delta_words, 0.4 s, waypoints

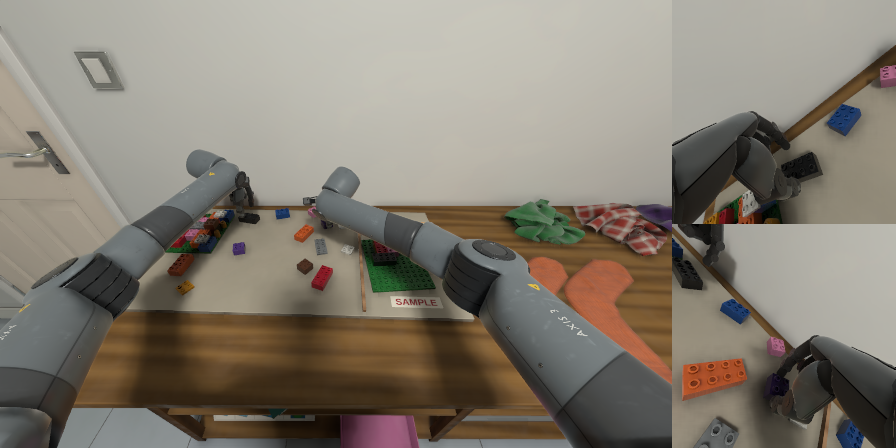R -27 465 625, -2 100 5, -21 -5 98, 14, tips 17 26 123, 25 69 124, 6 43 73, -13 40 64. L -305 441 660, 0 100 0, -2 0 -100, 27, tips 16 -17 124, 26 -76 125, 6 -44 75, -13 -40 66. Base. Head 3 38. Camera 505, 0 61 79, 100 0 0

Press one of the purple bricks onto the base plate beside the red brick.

R right 36 up 34 near 32 cw 6 close 14t501508499i499493499m500500495r500500495 L right 0 open 1t500500500i500500501m500500499r500499499 B500500500
